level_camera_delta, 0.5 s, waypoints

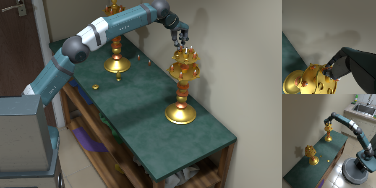R 172 888 1367, 11 98 -13, 75 0 66, 1, tips 15 34 124, 16 57 126, 7 45 62. Base. Camera 1253, 0 65 76, 100 0 0

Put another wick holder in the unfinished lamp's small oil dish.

R499506500500500500499t501511497i502488496m500500500 B500500500
